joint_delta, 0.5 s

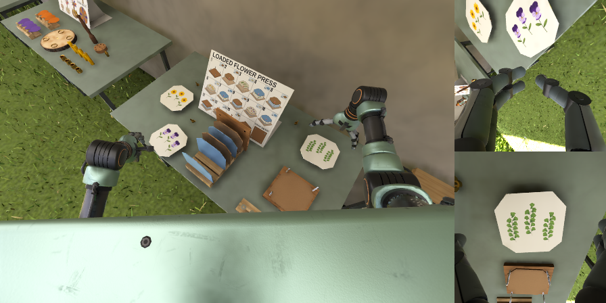R joints 24 29 66 26 -93 114, 519 -472 119, -1 0 -100, -59 -81 1, 126, tips 0 -96 131, 12 95 133, -12 95 133. L joints -15 21 125 7 -76 11, 457 323 192, 56 12 -82, -83 6 -56, 14, tips 0 16 146, 12 -15 147, -12 -15 147. Torso joints 862. Base. Camera 117 -2 803, 45 -1 -89, -3 -100 0

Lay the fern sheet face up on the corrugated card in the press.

R459481495491548505500i500500500m500500500 L499501501500500501501i500501500m500501500 B500500500
